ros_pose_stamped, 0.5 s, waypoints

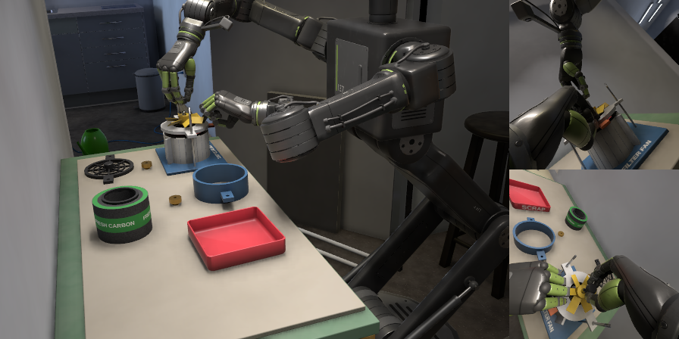R 477 -153 168, -1 0 -100, 82 58 -1, 13, tips 15 31 124, 23 58 125, 7 60 124, -10 43 56, -22 41 51. L 429 -146 105, 71 -42 -56, -49 28 -83, 0, tips 21 -44 80, 17 -49 125, 6 -44 74, -10 -40 66, -22 -39 60. Base. Camera 672 1103 486, -26 -89 -38, -95 30 -4
right_pose: {position: {x: 0.4773, y: -0.1530, z: 0.1684}, orientation: {x: -0.460, y: -0.888, z: 0.002, w: 0.002}}
right_gripper: {position: 0.0128}
right_thumb: {thumb_x: 0.0153, thumb_y: 0.0312, thumb_z: 0.1244}
right_index: {index_x: 0.0231, index_y: 0.0583, index_z: 0.1251}
right_middle: {middle_x: 0.0067, middle_y: 0.0596, middle_z: 0.1243}
right_ring: {ring_x: -0.0104, ring_y: 0.0432, ring_z: 0.0560}
right_little: {little_x: -0.0219, little_y: 0.0414, little_z: 0.0509}
left_pose: {position: {x: 0.4291, y: -0.1456, z: 0.1053}, orientation: {x: -0.441, y: 0.766, z: -0.406, w: 0.231}}
left_gripper: {position: 0.0000}
left_thumb: {thumb_x: 0.0214, thumb_y: -0.0445, thumb_z: 0.0803}
left_index: {index_x: 0.0169, index_y: -0.0494, index_z: 0.1250}
left_middle: {middle_x: 0.0058, middle_y: -0.0437, middle_z: 0.0745}
left_ring: {ring_x: -0.0103, ring_y: -0.0404, ring_z: 0.0662}
left_little: {little_x: -0.0220, little_y: -0.0389, little_z: 0.0601}
base: {forward: 0.0000, left: 0.0000, turn_left: 0.000}

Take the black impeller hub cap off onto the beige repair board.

right_pose: {position: {x: 0.5102, y: -0.1763, z: 0.1683}, orientation: {x: -0.405, y: -0.914, z: -0.001, w: 0.005}}
right_gripper: {position: 0.0004}
right_thumb: {thumb_x: 0.0152, thumb_y: 0.0412, thumb_z: 0.1214}
right_index: {index_x: 0.0222, index_y: 0.0537, index_z: 0.1238}
right_middle: {middle_x: 0.0055, middle_y: 0.0535, middle_z: 0.1223}
right_ring: {ring_x: -0.0107, ring_y: 0.0428, ring_z: 0.0555}
right_little: {little_x: -0.0215, little_y: 0.0414, little_z: 0.0509}
left_pose: {position: {x: 0.4274, y: -0.1444, z: 0.1221}, orientation: {x: -0.442, y: 0.769, z: -0.401, w: 0.229}}
left_thumb: {thumb_x: 0.0215, thumb_y: -0.0446, thumb_z: 0.0807}
left_index: {index_x: 0.0193, index_y: -0.0353, index_z: 0.1197}
left_middle: {middle_x: 0.0058, middle_y: -0.0437, middle_z: 0.0744}
left_ring: {ring_x: -0.0102, ring_y: -0.0404, ring_z: 0.0661}
left_little: {little_x: -0.0219, little_y: -0.0389, little_z: 0.0601}
base: {forward: 0.0000, left: 0.0001, turn_left: 0.000}
